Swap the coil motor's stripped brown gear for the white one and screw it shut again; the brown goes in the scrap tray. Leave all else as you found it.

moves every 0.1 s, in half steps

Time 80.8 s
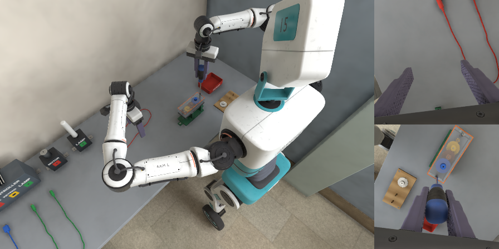C558 R510688430501600501412500547029e582626452 L436707368500600500433500574087e445648294

R499498498498612501500
R500498500500610500500
R500500500500610500500e504474485
R500500500500612500500
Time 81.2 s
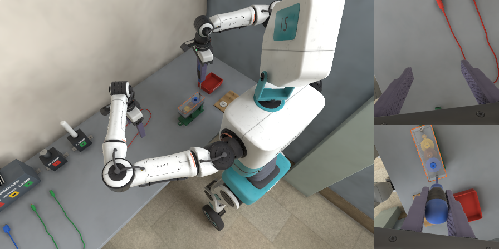C558 R510688430500600500478500597029e583621449 L436707368500600500433500574087e445648294

R500498500500612500500
R500498500500610500500
R500500500500610500500e504472480
R500500500499610498500
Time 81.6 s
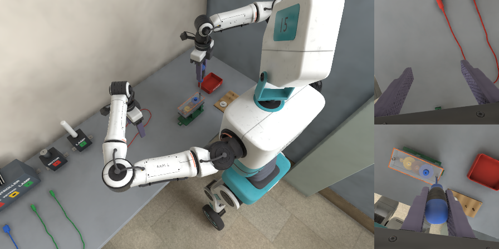C558 R510688430500600499559501581029e584616446 L436707368500600500433500574087e445648294

R500500500499610498500
R500500500500612500500e504468476
R501498502500612500500
R500498500500610500500
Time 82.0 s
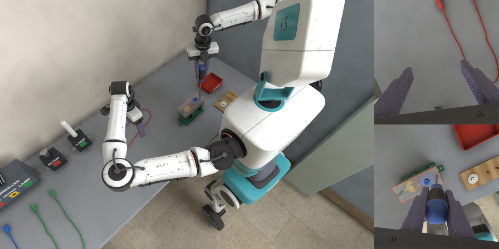C558 R510687430499600498600501508029e585609441 L436707368500600500433500574087e445648294

R500502500500602500500
R500508500500564500500
R500512500500514500500
R500508500500454500500
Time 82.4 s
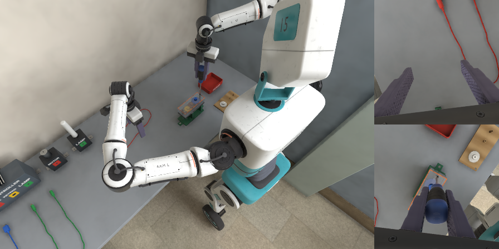C558 R510689430499600499592501462029e584607437 L436707368500600500433500574087e445648294

R500504500500408500500
R500502500500390500500e499528527
R500502500498386501500
R500502500498386501500
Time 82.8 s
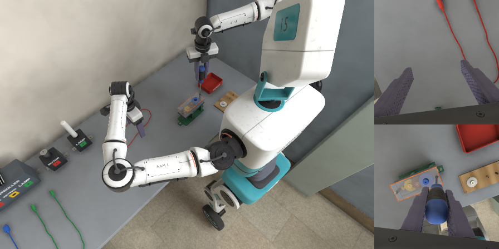C558 R510689430500600499593500537029e584612443 L436707368500600500433500574087e445648294

R500502500500386500500
R500502500498386501500e498526521
R501502502498386501500
R500502500498386501500
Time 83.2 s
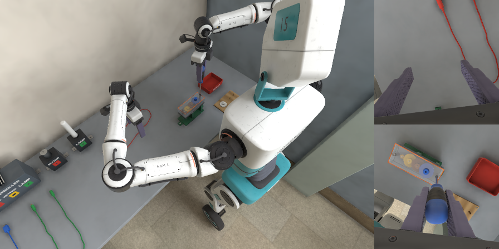C558 R510689430501600499532500595029e583618447 L436707368500600500433500574087e445648294

R500502500500388500500
R500502500500388500500
R500502500498386501500e500522513
R501502502498386501500
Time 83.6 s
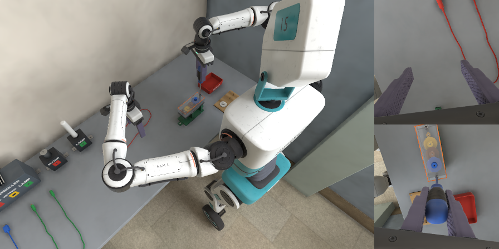C558 R510689430501600500448500585029e582624450 L436707368500600500433500574087e445648294

R500502500500388500500
R500502500500388500500
R500502500500388500500
R500502500500388500500e500520509
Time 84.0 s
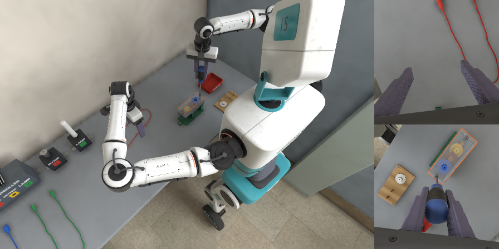C558 R510689430500600501403500526029e581629453 L436707368500600500433500574087e445648294

R500502500500386500500
R500502500500386500500
R500502500500388500500
R500502500500388500500e498516505
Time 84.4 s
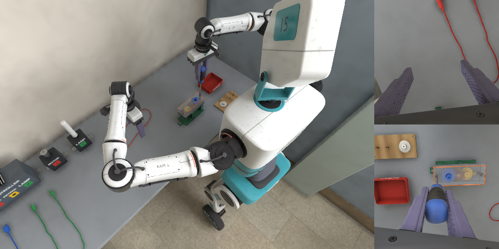C558 R510689430499600501425500434029e581634455 L436707368500600500433500574087e445648294

R500502500500394500500
R500502500500436500500
R500502500500478500500
hold
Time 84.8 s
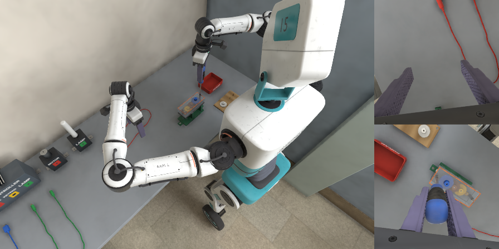C558 R510689430499600501466500406029e580636455 L436707368500600500433500574087e445648294

hold
R500494500500508500500 L518502516
R501484502500516500500 L541506532
R502466504500516500500 L560508545500498500500
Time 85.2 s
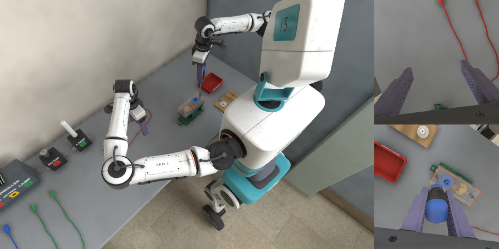C558 R510688430499600501461500408029e580635455 L440708372499600500433500574087e444647297

R505452511498518501500 L573508555
R517456538498546501500 L579508563500498500500e495478566
R532466567500574500500 L582508564e499474571
R543482584499588498500 L582508564502498499500
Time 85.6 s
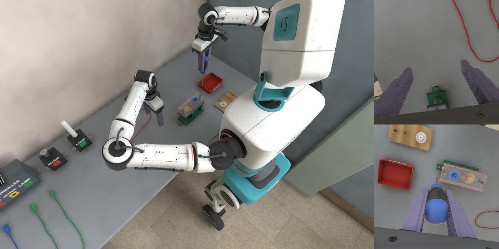C558 R514679438499600500432500427029e585631456 L457709385499600500432500573087e443643312

R543496590499590498500 L581510562
R543500590500590500500e550496514 L579510563501498497500
R544500592500590500500e549494511 L580510565499496498500
R544500592500590500500e542498510 L582508564
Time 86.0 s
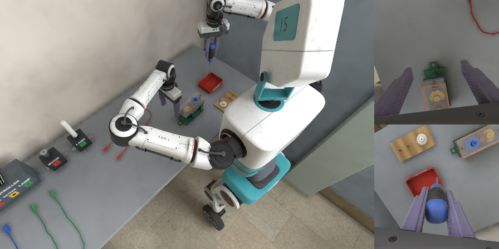C558 R524678459500600500401499488029e597630459 L475712400500600499430500572087e446640331

R543500590502590499500e534500507 L581508562502498499500
R543500590501590497500e528500505 L578510561
R543500590502590499500e521498503 L575508558502498499500
R542500588502590499500 L561506547
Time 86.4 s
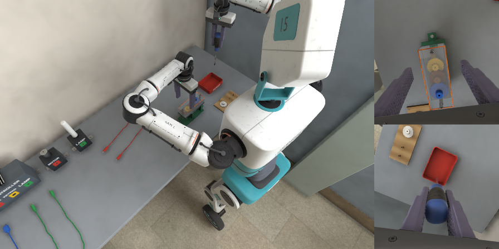C558 R533678479500600500417500555029e603630460 L492713413500600500429500571087e453639350

R543500584502586499500 L544506533
R533500568502568499500 L523502516
R522500549502548499500 L507500506
R511498524502526499500
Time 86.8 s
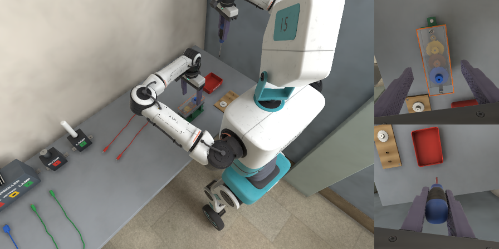C558 R541678495501600499457501590029e604631461 L499714418500600500429500570087e457639356

R503498507
hold
hold
R499500498500500500500 L499516498
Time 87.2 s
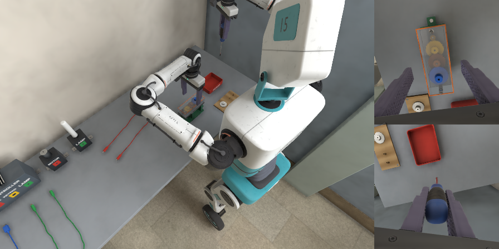C558 R542678496501600500460500592029e604631461 L498714418500600500429500571087e457639356

L499534498500498500500
L500550500
L501556502
L500548500
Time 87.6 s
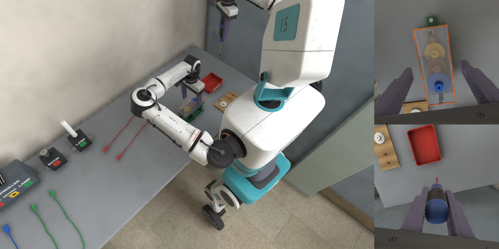C558 R541678495501600500460500592029e604631461 L498724418500600500428500570087e456644357

L500536500
R500500500 L500518500
hold
L500500500
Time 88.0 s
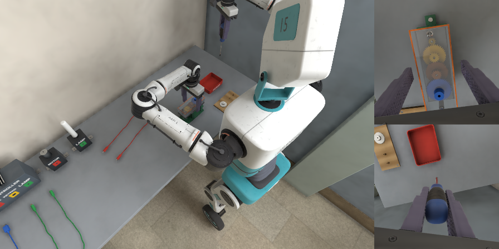C558 R541678496501600500460500592029e604631461 L498729418500600500429500570087e456646358

L500500500500500500467
hold
hold
hold
hold
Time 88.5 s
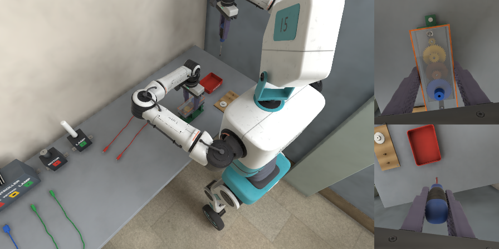C558 R541678495501600500460500592029e604631461 L498729418500600500429500570058e456647358

hold
hold
L500500500500500500496
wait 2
L500486500
L500470500
L500450500
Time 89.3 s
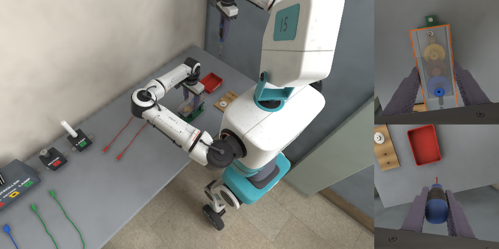C558 R541678496501600500460500592029e604631461 L498725418500600500429500570058e456645357

L496434502e505464491
L478430510e503464488
L455438518
L434462528
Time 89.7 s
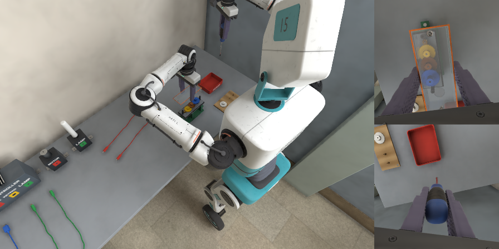C558 R541678495501600500460500592029e604631461 L491710421500600500429500570058e456638355

L418490537
L414514539
L420532536
L434556530
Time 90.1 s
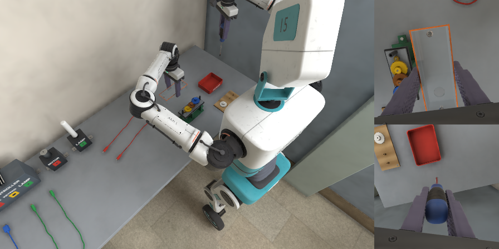C558 R541678496501600500460500592029e604631461 L473715429501600499428501570058e456643356

L449574523
L464588517
L475592512
L485586507
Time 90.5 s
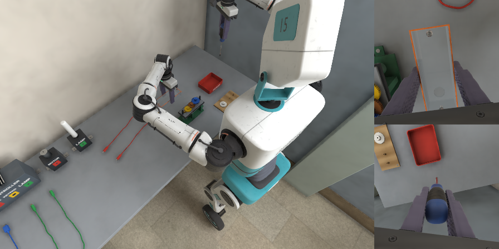C558 R541678496501600500460500592029e604631461 L466734432500600499428501570058e455653359

L493576503e502530505
L498560501
L500540500
L500522500
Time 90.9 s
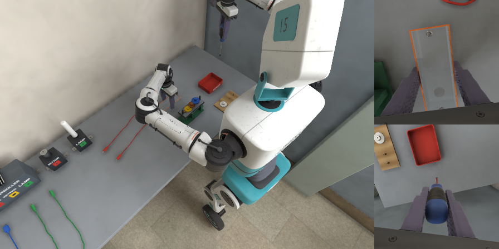C558 R541678496501600500460500592029e604631461 L465746432500600500429500570058e456659360

L500508500500500500530
hold
hold
L500500500
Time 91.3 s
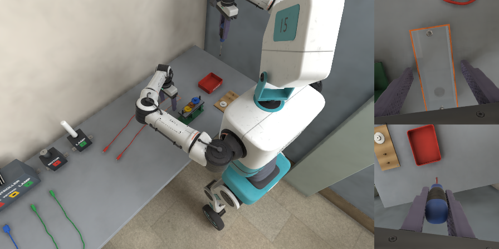C558 R541678495501600500460500592029e604631461 L465747432500600500429500570088e456660361

hold
hold
L500480500
L502456499500500500460
L506432499500500500460
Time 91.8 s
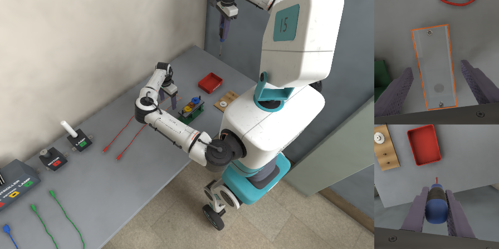C558 R541678496501600500460500592029e604631461 L465742432500600500429500570088e456657360

L512418497500500500460
L524414494
L540418491500500500464
L556428488
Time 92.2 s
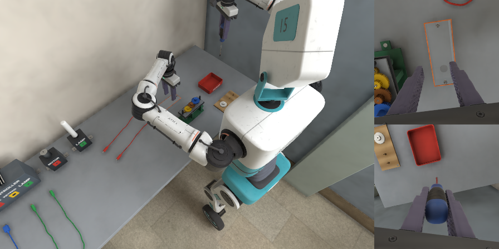C558 R541678495501600500460500592029e604631461 L471724431500600501429499570048e456648358

L569442482
L581462481
L586480481
L588492480
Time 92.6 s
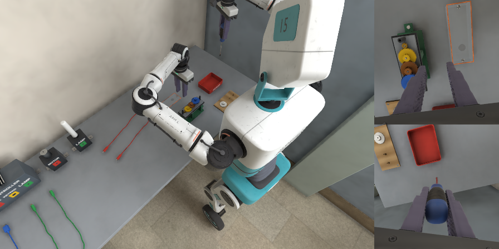C558 R541678495501600500460500592029e604631461 L488715427499600501429499570037e458642359

L583498480e518480516
L567500483e516486517
L547500487e513494514
L524500496
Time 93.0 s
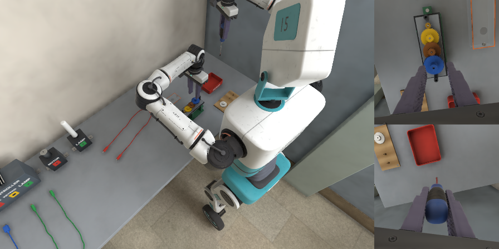C558 R541678495501600500460500592029e604631461 L503714424499600500428499570037e461639362

L506500499
hold
hold
L500520500
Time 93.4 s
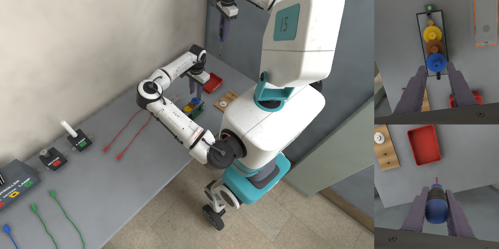C558 R541678495501600500460500592029e604631461 L504715424500600500428499570037e461639362

L502540499499500498500
L502548499
L501540502
L500524500
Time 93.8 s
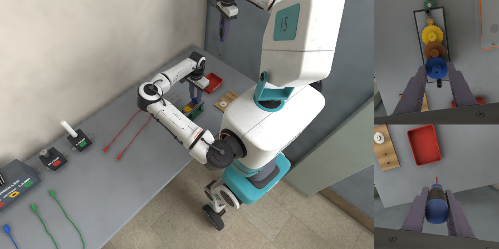C558 R541678496501600500460500592029e604631461 L504724424500600500428501570037e461644363

hold
hold
L500498500500500500475
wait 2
L500500500
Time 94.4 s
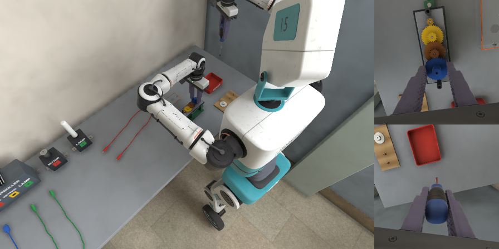C558 R541678496501600500460500592029e604631461 L504724424500600500428500570037e461644363

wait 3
L500500500500500500496
hold
hold
L500488500
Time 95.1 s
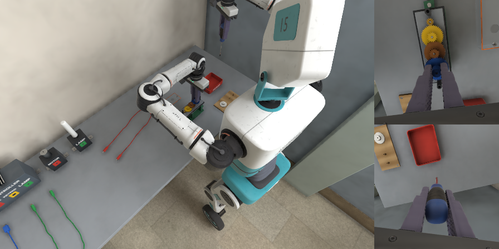C558 R541678495501600500460500592029e604631461 L504724424500600500429500570015e461644363

L502474499
L506460493
L515454484
L533466465
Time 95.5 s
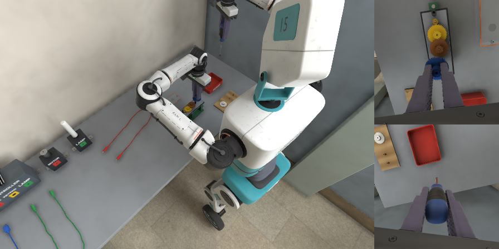C558 R541678496501600500460500592029e604631461 L507715421500600500428500570015e461640362

L548486447
L555506442
L552524446
L537550461e505510511
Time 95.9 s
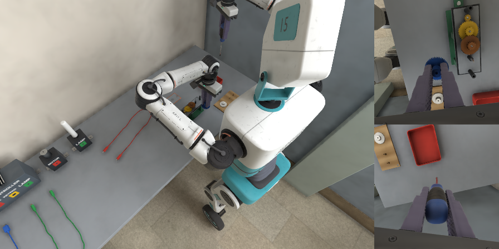C558 R541678495501600500460500592029e604631461 L518718409500600500429500570015e461638361

L520574480
L507584492
L503584497
L502578499
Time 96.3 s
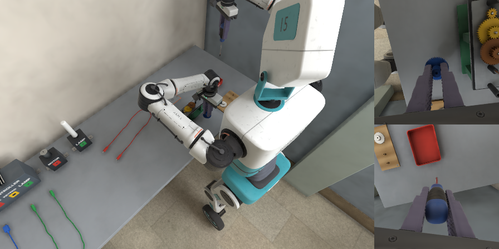C558 R541678496501600500460500592029e604631461 L520737407500600499428501570015e462646365

L500568500
L500552500
L500536500
L498518501
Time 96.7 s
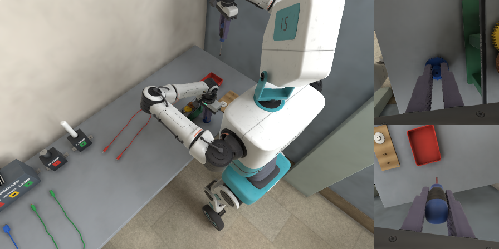C558 R541678496501600500460500592029e604631461 L520747407500600500429500570015e462653367

L500506500500500500522
L500502500
hold
hold
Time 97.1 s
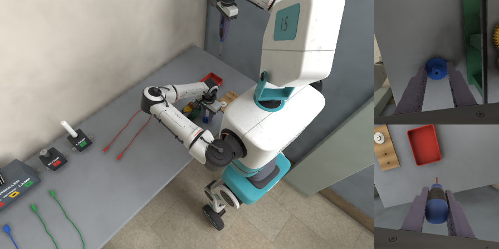C558 R541678495501600500460500592029e604631461 L520748407500600500428501570037e462653367

hold
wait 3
L500478500
L500454500
L500430500e499456489
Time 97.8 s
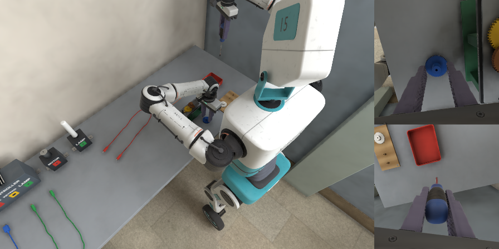C558 R541678496501600500460500592029e604631461 L520744407500600500429500570037e462650366

L498414501
L498406501
L493408503
L472422515
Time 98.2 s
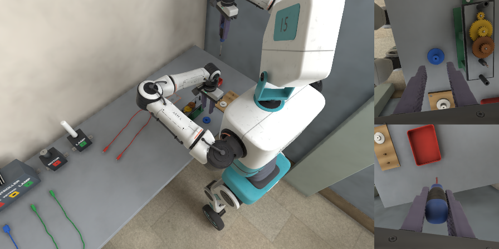C558 R541678495501600500460500592029e604631461 L519723408500600500428500570037e461640362

L447440529
L431466536
L425490538
L436502533
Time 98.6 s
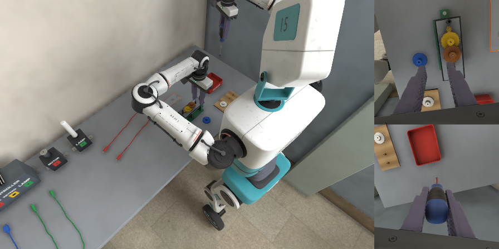C558 R541678495501600500460500592029e604631461 L507714414501600500429501570037e458639357

L454502525
L477500513
hold
hold
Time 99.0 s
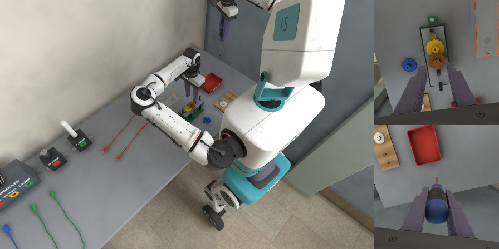C558 R541678496501600500460500592029e604631461 L499714418501600499429501570037e457640356

hold
L501526502
L501552502501500502500e501514508
L500558500
